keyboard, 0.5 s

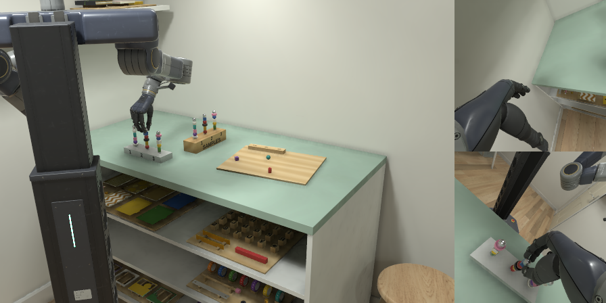R -352 561 1746, -1 100 0, -49 0 -87, 14, tips 15 33 125, 23 62 125, 6 62 125, -10 40 66, -21 39 60. L -723 437 1651, 0 100 0, 17 0 -99, 96, tips 15 12 123, 21 -106 124, 4 -106 125, -13 -107 122, -28 -104 102. Base. Camera 683, -1 36 93, 100 2 0

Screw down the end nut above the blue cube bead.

R> a2 r1 q27 x14 thumb 0 4 0 index 0 -3 0 middle 0 -3 0 L> a1
